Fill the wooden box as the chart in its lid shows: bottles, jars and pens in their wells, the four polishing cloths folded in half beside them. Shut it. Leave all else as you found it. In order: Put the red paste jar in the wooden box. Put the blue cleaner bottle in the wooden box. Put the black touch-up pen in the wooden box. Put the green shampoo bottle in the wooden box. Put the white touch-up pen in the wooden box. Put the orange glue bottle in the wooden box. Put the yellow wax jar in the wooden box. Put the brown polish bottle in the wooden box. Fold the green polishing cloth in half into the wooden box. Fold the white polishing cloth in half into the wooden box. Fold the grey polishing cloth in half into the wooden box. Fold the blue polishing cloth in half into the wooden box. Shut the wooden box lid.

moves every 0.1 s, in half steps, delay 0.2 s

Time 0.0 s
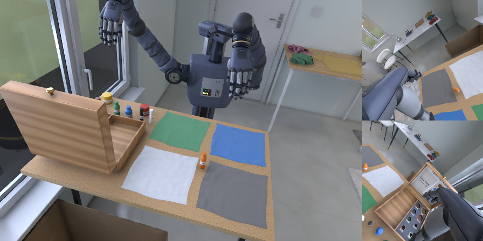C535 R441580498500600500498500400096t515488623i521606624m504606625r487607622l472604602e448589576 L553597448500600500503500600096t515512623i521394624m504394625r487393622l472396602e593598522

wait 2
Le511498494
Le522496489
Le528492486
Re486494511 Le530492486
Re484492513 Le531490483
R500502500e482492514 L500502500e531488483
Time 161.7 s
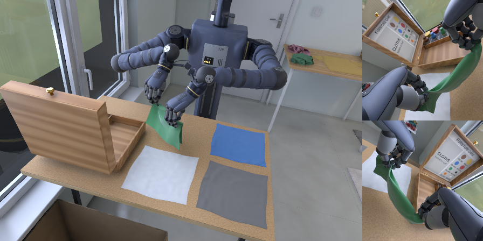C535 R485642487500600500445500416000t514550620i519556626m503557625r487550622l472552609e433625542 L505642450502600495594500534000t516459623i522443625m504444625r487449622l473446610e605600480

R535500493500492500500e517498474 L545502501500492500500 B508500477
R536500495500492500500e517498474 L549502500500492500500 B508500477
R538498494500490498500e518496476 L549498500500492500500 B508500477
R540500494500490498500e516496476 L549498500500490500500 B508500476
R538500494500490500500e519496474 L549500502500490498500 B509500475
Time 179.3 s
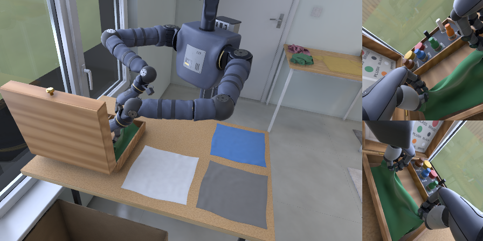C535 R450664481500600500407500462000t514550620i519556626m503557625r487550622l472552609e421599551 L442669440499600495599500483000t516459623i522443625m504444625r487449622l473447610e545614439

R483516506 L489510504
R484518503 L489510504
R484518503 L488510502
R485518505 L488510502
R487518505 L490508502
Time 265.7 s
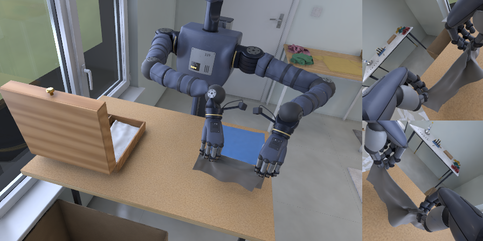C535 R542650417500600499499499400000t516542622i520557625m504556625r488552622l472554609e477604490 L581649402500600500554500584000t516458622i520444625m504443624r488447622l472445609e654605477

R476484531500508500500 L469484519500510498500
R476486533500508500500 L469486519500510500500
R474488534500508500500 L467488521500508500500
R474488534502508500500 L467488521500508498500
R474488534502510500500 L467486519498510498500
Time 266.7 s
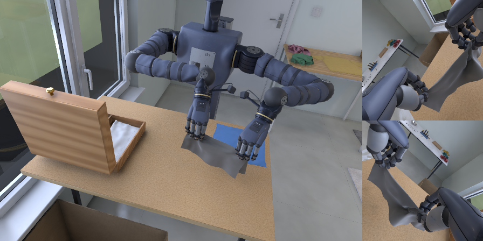C535 R529642434500600499483500401000t516542622i520557625m504556625r488552622l472554609e460600494 L565642412501600498568500574000t516458622i520444625m504443624r488447622l472445609e649604472

R480492524500506500500 L477492515500506498500e490492490
R487492519502504500500 L484492511500504498500
R493494514 L489496506500504500500
R495498507500502502500 L495498503
hold
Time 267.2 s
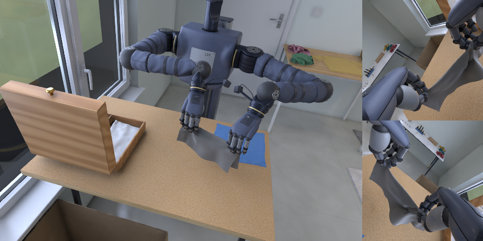C535 R525640440501600500478500402000t516542622i520557625m504556625r488552622l472554609e455598496 L559639416502600498572500570000t516458622i520444625m504444624r488447622l472445609e647603469

R500500500
hold
hold
hold
B500500492
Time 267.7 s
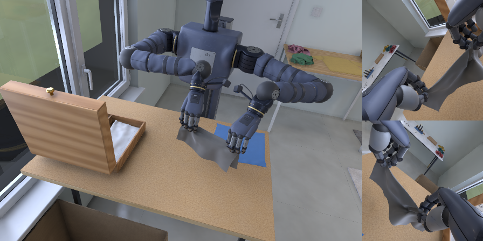C535 R524640441500600500478500402000t516542622i520557625m504556625r488552622l472554609e455598496 L559639416501600498572500570000t516458622i520444625m504444624r488447622l472445609e647603469

B500500477
R496500501 L496498499 B500500460
B500500446
B500500437
R496500503 L496500501 B500500433
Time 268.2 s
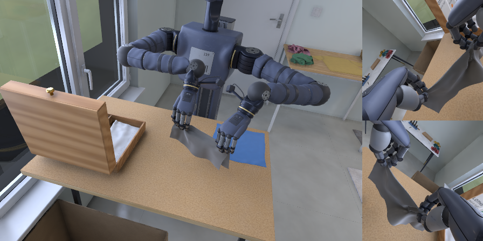C535 R508640444500600500465500406000t516542622i520557625m504556625r488552622l472554609e448598506 L539639415501600498580500560000t516458622i520444625m504444624r488447622l472445609e636603459

B500500435
B500500441
B500500452
B500500466
L504498499 B500500483
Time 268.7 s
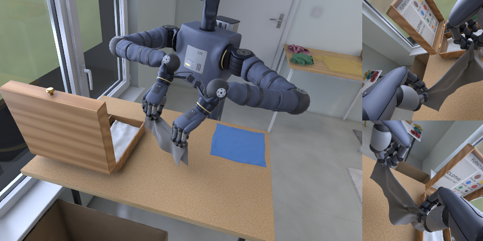C535 R483640455500600500447500415000t516542622i520557625m504556625r488552622l472554609e436598530 L508639420501600498591500542000t516458622i520444625m504444624r488447622l472445609e608603441

R505500497 L508498498
hold
hold
hold
hold
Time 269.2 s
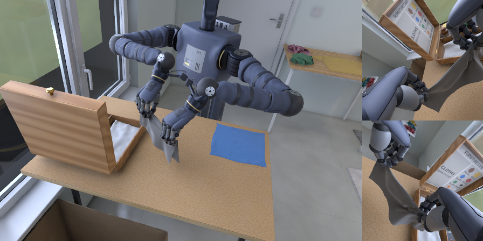C535 R481640456500600500444500417000t516542622i520556625m504556625r488552622l472554609e435598533 L504639420501600498592500539000t516458622i520444625m504444624r488447622l472445609e605603439

hold
hold
hold
hold
hold
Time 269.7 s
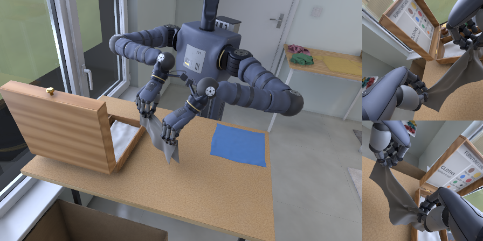C535 R481640456500600500444500417000t516542622i520556625m504556625r488552622l472554609e435598533 L504639420501600498592500539000t516458622i520444625m504444624r488447622l472445609e605603439

hold
hold
hold
hold
hold
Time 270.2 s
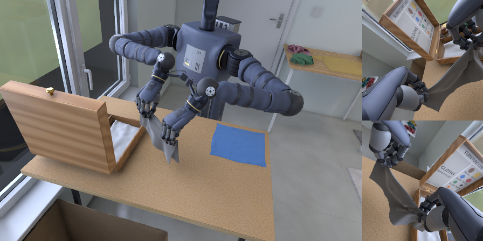C535 R481640456500600500444500417000t516542622i520556625m504556625r488552622l472554609e435598533 L504639420501600498592500539000t516458622i520444625m504444624r488447622l472445609e605603439

hold
hold
hold
hold
hold
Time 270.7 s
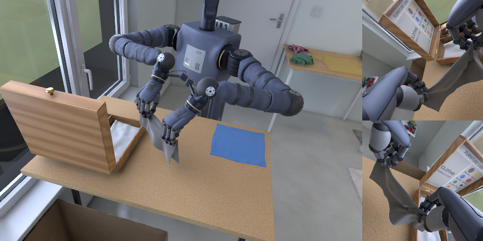C535 R481640456500600500444500417000t516542622i520556625m504556625r488552622l472554609e435598533 L504639420501600498592500539000t516458622i520444625m504444624r488447622l472445609e605603439

R499500504500502500500 L492500502500502500500
R495500507500506500500 L483500506500506500500
R492498512500510500500 L471500508500510500500
R489498517500514500500 L463498510498514500500
R488498521500518500500 L455498511498518500500
R488498523500518500500 L451498512498518500500
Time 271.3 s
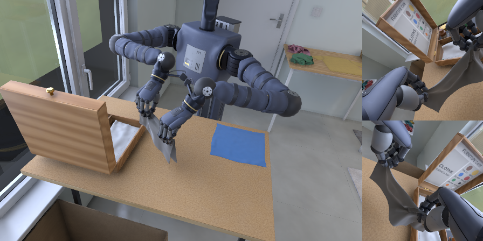C535 R480640458500600500440500420000t516542622i520556625m504556625r488552622l472554609e435598533 L500639421501600497594500534000t516458622i520444625m504444624r488447622l472445609e600604437

R488498523502518500500 L450498514498518500500
R486498521502520500500t501509497 L452498514500518500500
R488496521500520500500e497478505 L451500512500518500500
R488496521500518500500e495466507 L451500512498518500500
R488498523500518500500e497462507 L452498514498520500500
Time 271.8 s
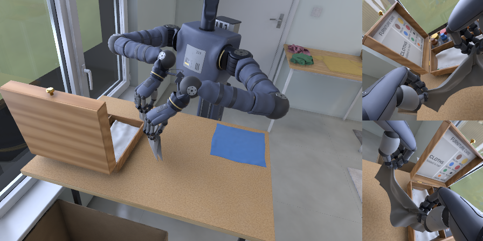C535 R476640464500600500427500432000t516542622i520556625m504557625r488552622l472554609e434597535 L487639425500600497598500518000t516458622i520444625m504444624r488447622l472445609e587605434

R486498523502518500500e499462506 L452498514498520500500
R484498522502518500500e497476507 L451500512498518500500
R482498520500518500500e496478509 L449500512498518500500
R479502518500518500500e494474511 L449502512500516500500
R475504517500516500500e494480511 L452504514500514500500
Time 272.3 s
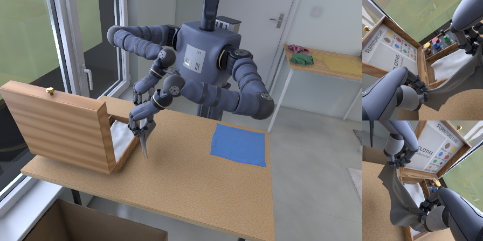C535 R472639470500600500415500447000t515542623i520556625m504557625r488552622l472554609e432588537 L472639428500600495600500498000t516458622i520444625m504444624r488447622l472445609e574606433

R468504515500514500500e485496517 L452504514498512500500
R464506513502512500500 L452504514498510500500
R462508514502512500500 L452504514500510500500
R462508512500512500500 L452504514500510500500
R466506511500512500500 L457504511500508500500
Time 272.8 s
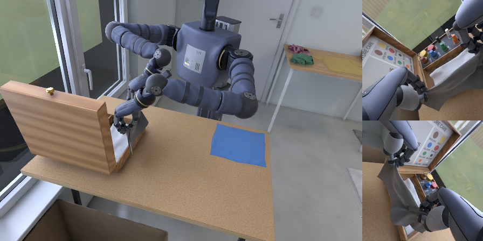C535 R463641474500600500409501459000t515542623i520556625m504557625r488552622l472554609e429587541 L458640432499600495599500486000t516458622i520444625m504444624r488447622l472445609e560607434

R471506510500510502500e491490514 L465502509500506500500
R481504506500506502500e496478511 L475502507500504502500
R489502504500504500500e498480509 L485500505498504502500
Re499490504 L494500501
hold
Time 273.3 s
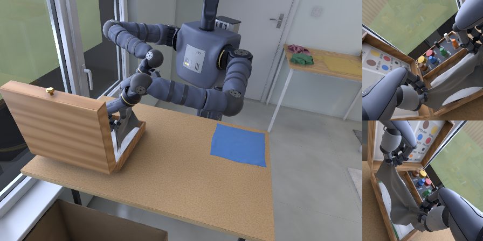C535 R456642476500600500406500466000t515542623i520556625m504557625r488552622l472554609e427585545 L450641434499600495598500481000t516458622i520444625m504444624r488447622l472445609e551607436

hold
hold
hold
hold
hold
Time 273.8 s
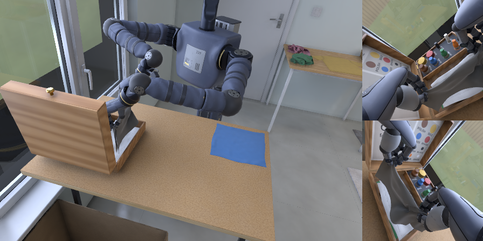C535 R456642476500600500406500467000t515542623i520556625m504557625r488552622l472554609e427584545 L450641434499600494598500480000t516458622i520444625m504444624r488447622l472445609e551607436

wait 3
R500500500498502500500 L500500500
R500500500496506501500
R500502502496510499500 L500502500502502500500
R502504502494512499500 L498504500502504498500
R502504502492514500500 L498504500
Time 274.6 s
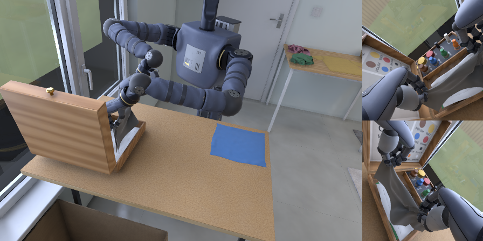C535 R456642476500600498404500471000t515542623i520556625m504557625r488552622l472554609e427585545 L450641434499600495598500480000t516458622i520444625m504444624r488447622l472445609e551607436

R502504502491516498500 L500502500500502500500
R504504499491516498500 L500502500500504500500
R504504499492516500500 L500504500
R502504500492518500500 L500504498502502500500
R502504502492518500500 L500504498502504500500
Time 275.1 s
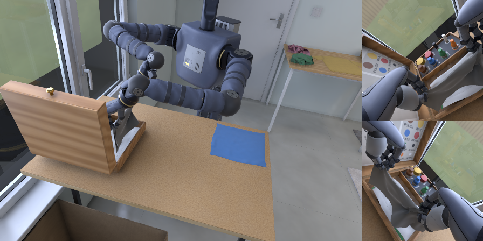C535 R457644476500599490401499485000t515542623i520556625m504557625r488552622l472554609e427587543 L449642435499600495597500477000t516458622i520444625m504444624r488447622l472445609e550608437

R502504502491516498500e505498495 L500504500500504500500
R504504501491516498500e507488494 L500504500500504500500
R504504501490516500500e509480494 L500502500
R502504500492516500500 L500502500500502500500
R502504500494514499500 L500504500500502500500
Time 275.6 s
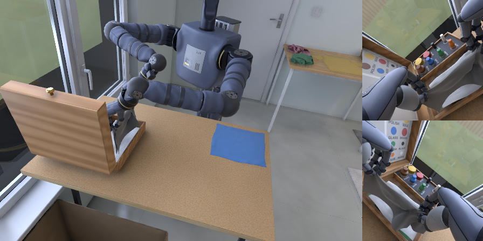C535 R457645476499598481400499501000t515542623i520556625m504557625r488552622l472554609e429586542 L449643434499600496596500474000t516458622i520444625m504444624r488447622l472445609e549608437

R502504502494512499500 L498502500500502500500
R500502502494508499500 L498502500500502500500
R500502500496506499500
L500500500
hold
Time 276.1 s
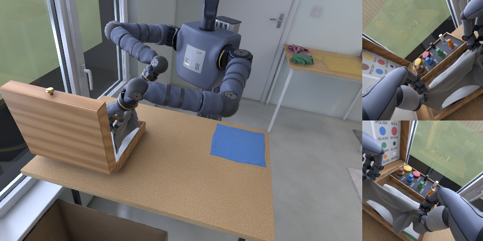C535 R458646476498597476401500511000t515542623i520556625m504557625r488552622l472554609e429587541 L449644434499600496596500472000t516458622i520444625m504444624r488447622l472445609e549609437

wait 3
R500498502
hold
R500500502
R500500502
hold
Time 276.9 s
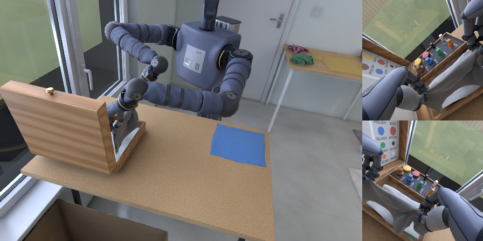C535 R458646476498597476401500511000t515542623i520556625m504557625r488552622l472554609e429587541 L449644434499600496596500472000t516458622i520444625m504444624r488447622l472445609e549609437

hold
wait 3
R498500500502498500500
R498502500502496500500 L500502500
R496504501504494501500 L500504500
R496506501506492501500 L500506500
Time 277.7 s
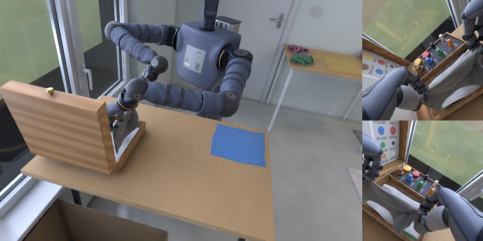C535 R458646476498597477401500510000t515542623i520556625m504557625r488552622l472554609e429587541 L449644434499600496596500472000t516458622i520444625m504444624r488447622l472445609e549609437

R494508501508490500500 L500506500
R494508501508488500500 L500506500
R494508501508488500500 L500506500
R494508501508488500500 L500508500
R494508501508488498500e499492504 L500508500
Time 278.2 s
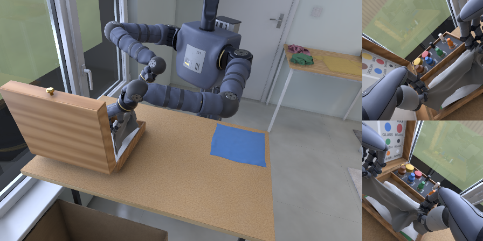C535 R456648476500599484400500500000t515542623i520556625m504557625r488552622l472554609e428587542 L449646434499600496596500472000t516457622i520444625m504444624r488447622l472445609e549610437

R496510501508488498500e498494502 L500510500e502498498
R500512500508490500500 L500512500
R502516500508490500500 L502512500
R504518497506490501500 L504516499
R505520497504490501500 L504518497
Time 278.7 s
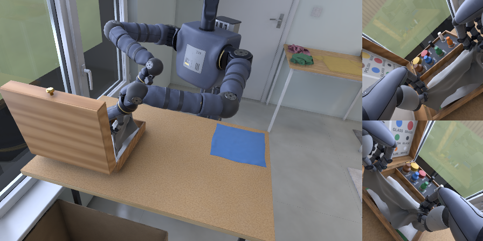C535 R455651476501600492401500489000t515542623i520556625m504557625r488552622l472554609e428587542 L449649434499600496596500472000t516457622i520444625m504444624r488447622l472445609e549610437

R506518499504492501500 L504516497
R506514499504494501500 L504512497
R504510499504496501500 L502510500
R502506500502496500500 L502506500
R502504502
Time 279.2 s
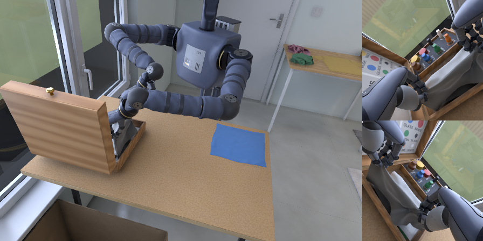C535 R457656476501600496401500483000t515542623i520556625m504557625r488552622l472554609e429589540 L450653434499600496596500472000t516457622i520444625m504444624r488447622l472445609e550612437

R500500502500500500500 L500500500
hold
hold
hold
hold
